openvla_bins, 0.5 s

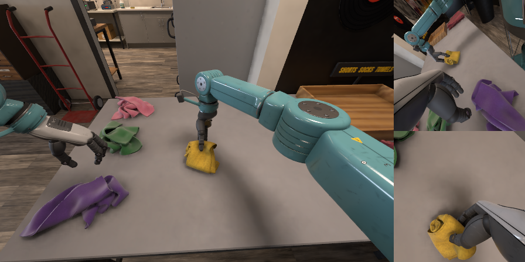R 16 57 546, -6 99 -9, 5 9 99, 13, tips 15 31 125, 21 60 126, 4 59 126. L -296 80 408, -13 77 63, -91 15 -37, 38, tips 15 -21 124, 21 -73 125, 4 -74 125. Base. Head 0 43. Camera 1281, 0 -73 -68

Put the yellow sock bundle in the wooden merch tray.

128 128 128 128 128 128 0 128 128 128 128 128 128 128 128 128 130 128 136 108 71 123 74 128 124 129 128 133 129 128 134 128 128 128 128 128 128
